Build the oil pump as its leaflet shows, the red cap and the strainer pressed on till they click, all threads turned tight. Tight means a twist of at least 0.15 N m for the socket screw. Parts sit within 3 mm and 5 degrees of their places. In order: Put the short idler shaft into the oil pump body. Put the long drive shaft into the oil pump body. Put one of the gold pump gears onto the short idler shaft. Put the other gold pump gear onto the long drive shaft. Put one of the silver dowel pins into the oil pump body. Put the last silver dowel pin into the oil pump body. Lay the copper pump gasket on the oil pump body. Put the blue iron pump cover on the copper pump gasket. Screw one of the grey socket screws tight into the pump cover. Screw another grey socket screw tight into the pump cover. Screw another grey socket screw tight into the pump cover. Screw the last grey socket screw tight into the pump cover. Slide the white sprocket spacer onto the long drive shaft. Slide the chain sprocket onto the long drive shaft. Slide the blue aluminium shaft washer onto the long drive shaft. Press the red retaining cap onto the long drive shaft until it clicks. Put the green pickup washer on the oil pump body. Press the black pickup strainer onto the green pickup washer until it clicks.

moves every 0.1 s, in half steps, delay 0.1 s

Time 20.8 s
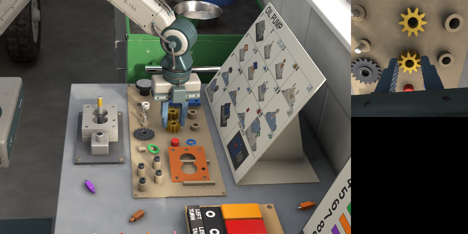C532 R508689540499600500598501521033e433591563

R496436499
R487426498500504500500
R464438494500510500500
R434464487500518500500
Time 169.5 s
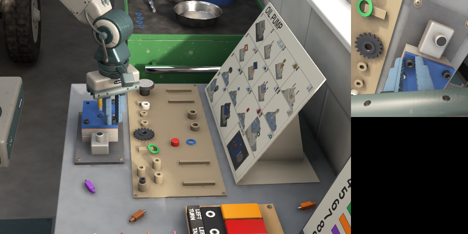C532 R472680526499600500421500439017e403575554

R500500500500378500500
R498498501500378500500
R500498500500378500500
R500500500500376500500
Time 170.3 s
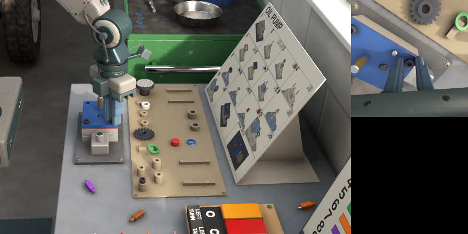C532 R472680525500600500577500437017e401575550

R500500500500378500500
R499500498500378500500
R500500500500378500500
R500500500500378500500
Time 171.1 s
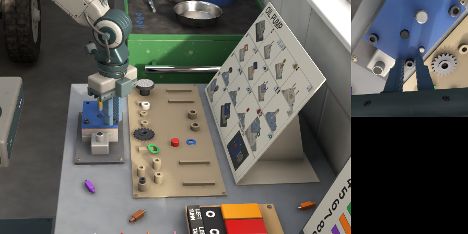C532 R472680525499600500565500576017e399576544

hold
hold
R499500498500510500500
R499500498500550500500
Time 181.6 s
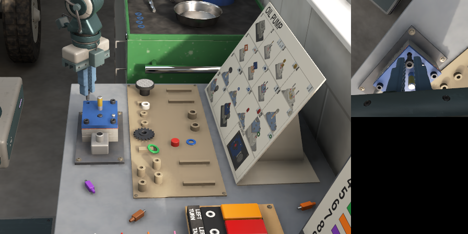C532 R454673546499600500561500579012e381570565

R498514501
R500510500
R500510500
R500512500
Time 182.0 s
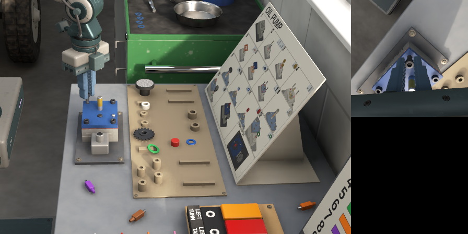C532 R454675546499600500561500579012e382570564

R500510500
R499508498
R499510498
R500510500
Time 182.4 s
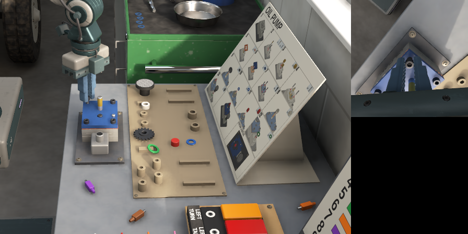C532 R454678546499600500561500579012e383570562

R500508500
hold
hold
R500500500500550500500
R500500500500600500500
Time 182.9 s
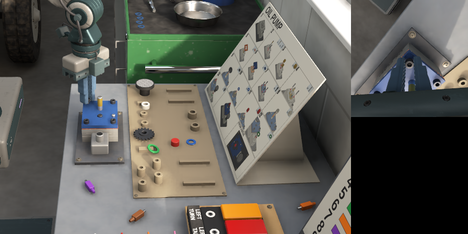C532 R454679546499600500561500579012e383570562

R500500500500620500500
R500500500500622500500
R500500500500622500500
R500500500500622500500
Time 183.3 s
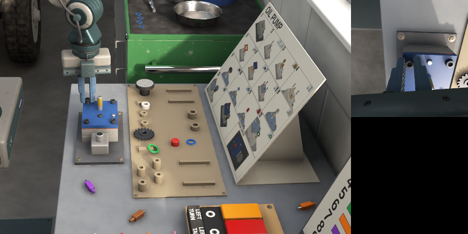C532 R454679546500600500599500512012e383570562

R500500500500622500500
R500500500500622500500
R500500500500622500500
R500500500500622500500
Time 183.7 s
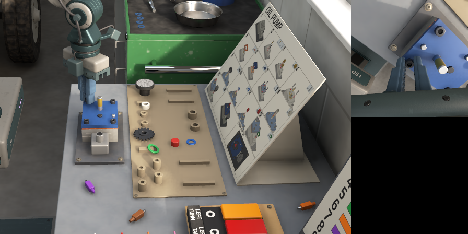C532 R454679546500600500572500430012e383570562

R500500500500622500500
R500500500500622500500
R500500500500622500500
R500500500500622500500
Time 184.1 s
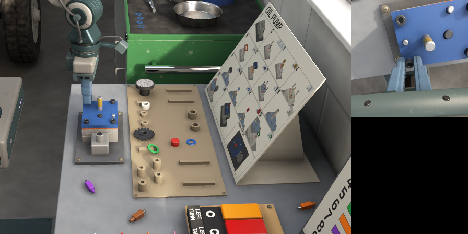C532 R454679546500600500491500400012e383570562

R500500500500624500500
R500500500500624500500
R500500500500622500500
R500500500500622500500
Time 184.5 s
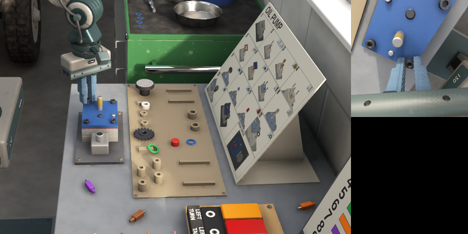C532 R454679546500600500416500446012e383570562

R500500500500622500500
R500500500500622500500
R500500500500622500500
R500500500500622500500
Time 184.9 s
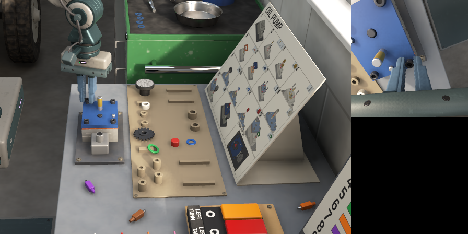C532 R454679546499600500405499531012e384570562

R500500500500622500500
R500500500500614500500
R500500500500574500500
hold
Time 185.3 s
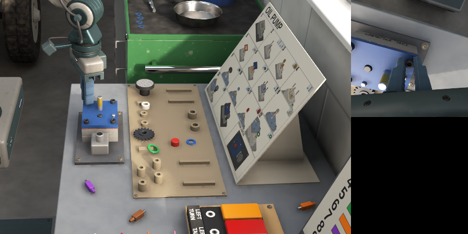C532 R454679546499600500463500593012e384570562

R500500500500504500500
hold
R500500500500502500510
R500500500500502500505
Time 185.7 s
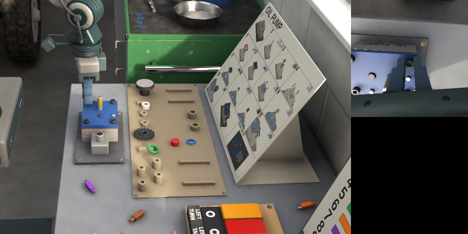C532 R454679546499600500474500597012e384570562

hold
hold
R500500500500490500500
R500500500500450500500
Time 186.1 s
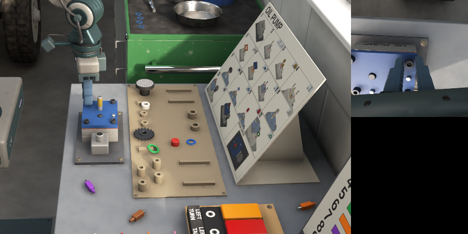C532 R454679546499600500475500597017e384570562

R500500500500406500500
R500500500500382500500
R500500500500378500500
R500500500500378500500
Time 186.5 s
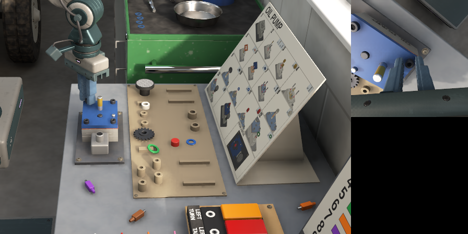C532 R454679546499600500419500559017e384570562

R500500500500378500500
R500500500500378500500
R500500500501378502500
R500498500501376502500
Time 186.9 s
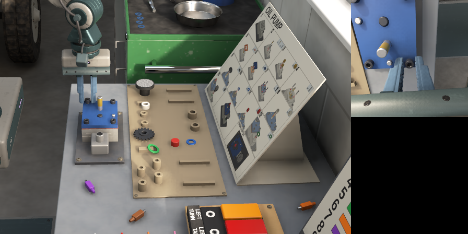C532 R454679546500600500403500474017e384570563

R500500500500376500500
R498500501500378500500
R498500501500378500500
R499500498500378500500
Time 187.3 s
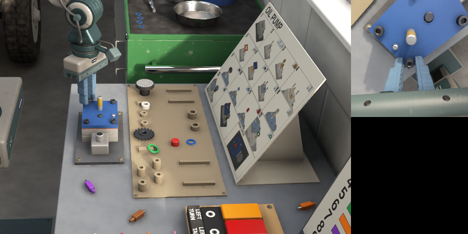C532 R454679546500600500460500408017e384570563

R499500498500378500500
R500500500500378500500
R500500500500378500500
R500500500500378500500
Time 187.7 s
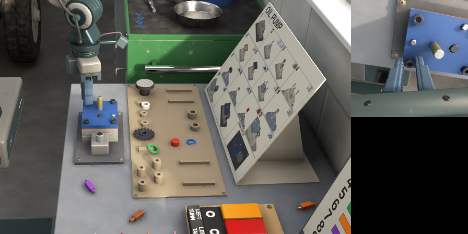C532 R454679546500600500546500411017e383570563

R500500500500378500500
R502500499500378500500
R502500499500376500500
R500500500500376500500
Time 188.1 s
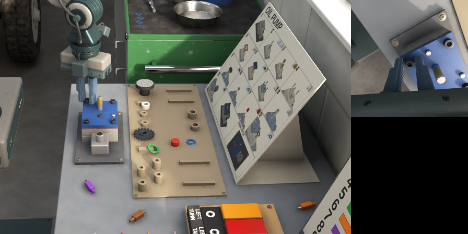C532 R454679546500600500598500481017e384570563

R500498500500378500500
R500498500500378500500
R500500500500386500500
R500502500500428500500
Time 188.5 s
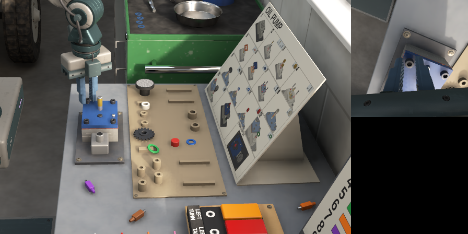C532 R454679546499600500576500564017e384570562

R500500500500472500483
hold
hold
hold
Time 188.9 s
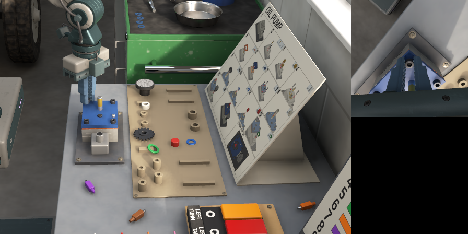C532 R454679546499600500560500580012e384571562

R500500500500510500500
R500500500500550500500
R500500500500594500500
R500500500500618500500
